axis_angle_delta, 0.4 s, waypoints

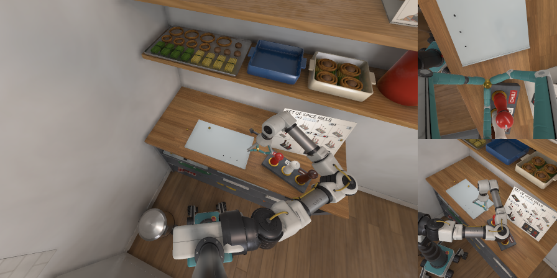R 437 -353 126, 0 0 -100, 30 -96 0, 13, tips 0 -12 167, 11 6 167, -11 6 167. Base. Camera 69 -17 1010, 48 -4 -87, -10 -100 -1

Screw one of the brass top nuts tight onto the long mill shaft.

position: -9.5 -13.0 5.1; rotation: -0.01 0.05 1.00 11.7; gripper: 0.0; thumb: 0.0 0.5 -0.2; index: -0.7 -0.4 -0.3; middle: 0.7 -0.4 -0.4
